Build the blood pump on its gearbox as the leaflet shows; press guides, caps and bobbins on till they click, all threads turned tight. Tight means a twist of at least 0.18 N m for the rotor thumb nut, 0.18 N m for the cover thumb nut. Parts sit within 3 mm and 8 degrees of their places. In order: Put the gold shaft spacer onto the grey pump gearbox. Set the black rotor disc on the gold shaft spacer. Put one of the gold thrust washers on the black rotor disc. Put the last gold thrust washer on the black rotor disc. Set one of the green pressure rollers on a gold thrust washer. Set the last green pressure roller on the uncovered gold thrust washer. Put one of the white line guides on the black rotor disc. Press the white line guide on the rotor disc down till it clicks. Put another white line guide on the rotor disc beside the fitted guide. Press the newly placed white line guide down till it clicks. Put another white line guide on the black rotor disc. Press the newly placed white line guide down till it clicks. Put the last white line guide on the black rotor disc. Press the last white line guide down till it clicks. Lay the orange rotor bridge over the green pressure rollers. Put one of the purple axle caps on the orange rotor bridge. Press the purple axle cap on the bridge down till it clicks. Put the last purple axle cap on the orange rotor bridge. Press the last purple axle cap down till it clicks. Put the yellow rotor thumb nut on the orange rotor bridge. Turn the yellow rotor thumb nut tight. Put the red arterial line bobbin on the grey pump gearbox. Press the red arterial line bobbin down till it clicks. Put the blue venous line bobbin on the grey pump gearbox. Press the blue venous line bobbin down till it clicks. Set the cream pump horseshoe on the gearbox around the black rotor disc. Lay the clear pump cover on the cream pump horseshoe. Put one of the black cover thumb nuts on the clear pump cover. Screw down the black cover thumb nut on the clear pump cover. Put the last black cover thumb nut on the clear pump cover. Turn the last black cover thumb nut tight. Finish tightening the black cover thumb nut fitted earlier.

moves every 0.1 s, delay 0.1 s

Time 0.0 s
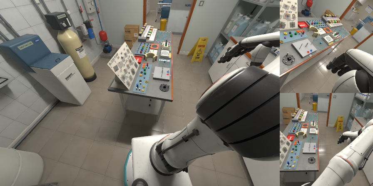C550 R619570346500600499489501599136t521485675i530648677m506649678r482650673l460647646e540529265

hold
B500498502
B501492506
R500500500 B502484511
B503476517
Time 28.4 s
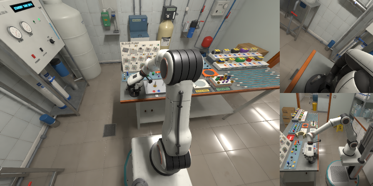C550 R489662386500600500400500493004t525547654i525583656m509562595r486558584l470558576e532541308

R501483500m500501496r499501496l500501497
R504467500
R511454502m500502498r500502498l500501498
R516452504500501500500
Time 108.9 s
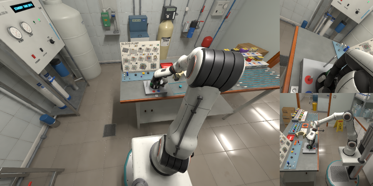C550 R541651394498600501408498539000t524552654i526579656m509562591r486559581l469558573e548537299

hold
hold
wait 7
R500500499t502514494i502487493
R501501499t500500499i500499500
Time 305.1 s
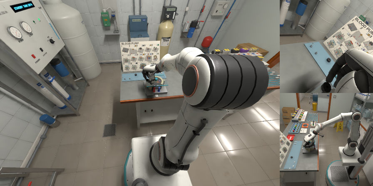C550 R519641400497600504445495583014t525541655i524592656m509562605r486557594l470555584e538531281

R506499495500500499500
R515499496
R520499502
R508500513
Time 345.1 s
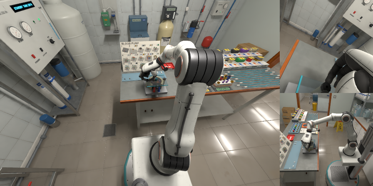C550 R518642400500600499402500519007t524545654i526586656m509562601r486557590l470556581e541539303

Rt501515494i502485493m500500496r500500496l501501496
Rt502517493i503483492m500500496r500500496
Rt503520491i504481490m500500496r500501496l500501497
Rt503522489i504479488m500500496r500501496l500501497
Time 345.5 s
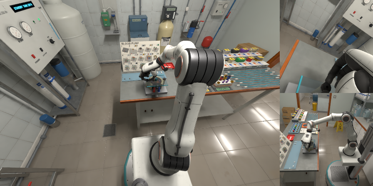C550 R518642400500600499402500519006t524546654i525585656m509562596r486557585l470557577e541539303

Rt504525488i505477487m500500496r499501496l500501497
Rm500500496r499501496l500501497
R500498499501501500500m500501497
R500498499501508500500m500502498r500502498l500501498
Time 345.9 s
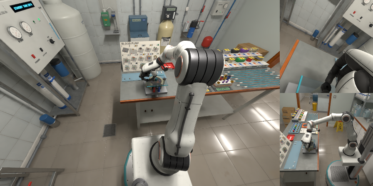C550 R518642400500600499402500519006t524546654i525585656m509562591r486558581l469558574e541539303

R501498499500515500500
R501498499500518500500
R501498499501518499500m500501499r499502499
R501498499501518499500
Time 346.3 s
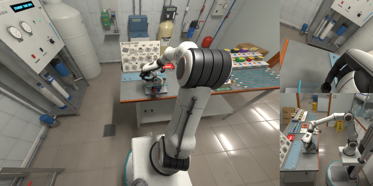C550 R518642400500600499410501543007t522547654i525585656m509564590r486560580l469559572e540536296

R501498499501518500500
R501498499501518500500
R501498499501518500500
R501498499501519500500
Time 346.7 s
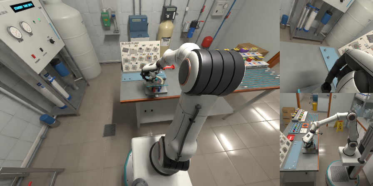C550 R518642400500600500426500567007t522546654i525585656m509565589r485561579l469559572e539533289

R501498499500518499500
R501498499500518499500
R501498499501518499500
R501498499501518499500
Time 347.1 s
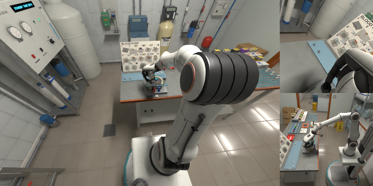C550 R519642400500600499447501585007t522546654i525585656m509565589r485561579l469559572e538531282

R501498499501518500500
R501498498500518500500
R501499498500518499500
R501499498500518499500
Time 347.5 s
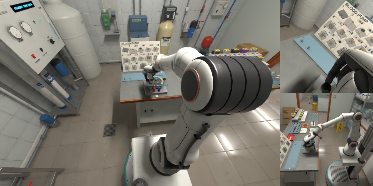C550 R519642400501600500472500596007t522546654i525585656m509565589r485561579l469559572e536530277

R501498498500517500500
R501498498500516500500
R501499498500515499500t507524488
R501499498500516499500
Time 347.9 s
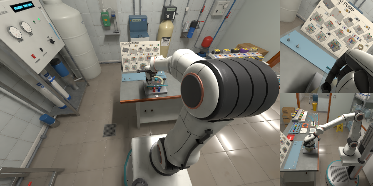C550 R519642400501600500496500600007t522547654i525585656m509565589r485561579l469559572e535530275

R501498498500517500500
R501498498500518500500
R501498499500519499500
R501498499500519499500
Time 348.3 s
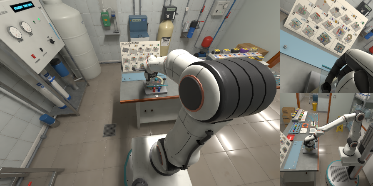C550 R519642399500600500522500597007t523547654i525585656m509565589r485561579l469559572e534530275

R502498499500519499500
R502498499500519499500
R501498498500519500500
R501498498500518500500
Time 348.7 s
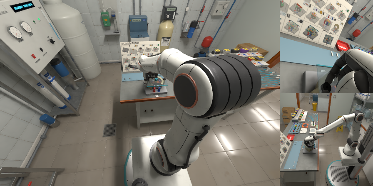C550 R519642399501600500546500589007t523546654i525585656m509565589r485561579l469559572e533530278

R501498498500518500500
R501498498500519500500
R501498498499519500500
R501498498499518499500
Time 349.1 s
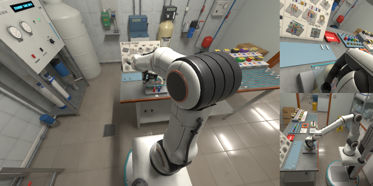C550 R519642399501600500571499570007t522547654i525585656m509565589r485561579l469559572e530532284

R501498498499518499500t508525488i504478488
R501498498500519500500
R501498499500519500500
R500499500500515500500i499478486
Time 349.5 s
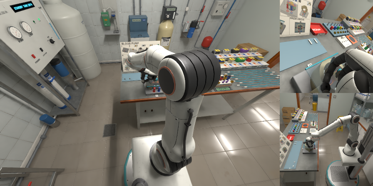C550 R519642399501600500588499547006t522547654i533583656m509565589r485561579l469559572e526534291

R500498500499508500500
Rt511524487i499478487
Rt511525487i504479488
hold
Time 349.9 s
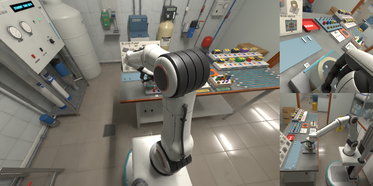C550 R519642399502600499591499541006t522547654i528584656m509565589r485561579l469559572e525535292

Rt506516493i500486493
R500498503t498503499i491497498
R499497503t496499500i491501500
Rt499499500i497501500
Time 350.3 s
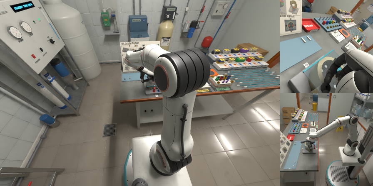C550 R519641399502600499591499541009t520545655i527585657m509565589r485561579l469559572e525535293

Rt501499499i499502499
Rt501498499i499502499
Rt501493501i498508499m500499505r500498503l501498503
Rt502494501i498508500m500498510r501496505l500498505
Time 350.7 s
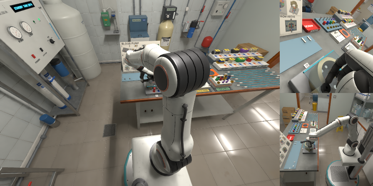C550 R519641399502600499591499541012t521543654i525588656m509564589r485561579l469559572e525535293

Rt502497500i499505500m500497511r500497509l501496506
Rm500499510r500499506l501498507
Rt501501500m500500506r500500504l501500505
Rt501501500m500500504r500500503l500501504
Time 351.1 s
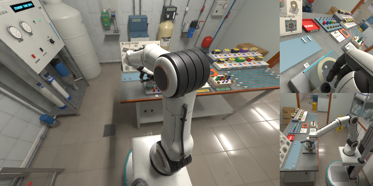C550 R519641399502600499591499541018t523539654i524594656m509562602r486558588l469555580e525535293

Rr500500503l501500503
R501495499t500496500i499504500m500500502r500500503
R501484499t499490505i498510505r500500503l501500502
R501471497t496489510i498509509
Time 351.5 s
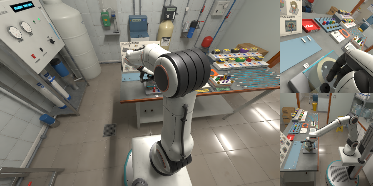C550 R519638399502600499591499541023t523535655i523598657m509562605r486558592l470555584e525535292

R502460492i498508509l500500501
R502456487t498496506i499504506
R503456482t500498502
R503459480t501500500
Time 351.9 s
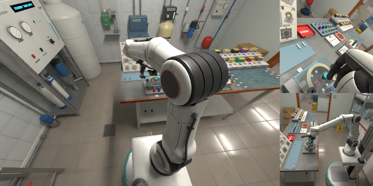C550 R519620394502600500591499541036t520527665i521607667m509562606r486557593l470555585e529532282

R503464481t500499500r500500501
R503472484t501499501
R502486488
R502496493
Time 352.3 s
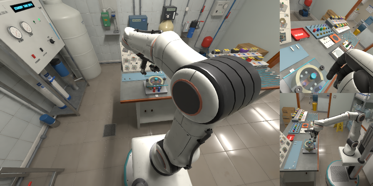C550 R520608388501600500591499541037t521526666i521607667m509562606r486557594l470555585e531530276

R501501497
hold
hold
hold
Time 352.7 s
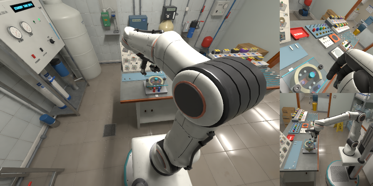C550 R520608387502600499591499541038t522526666i521607667m509562606r486557594l470555585e532530274

hold
hold
hold
hold
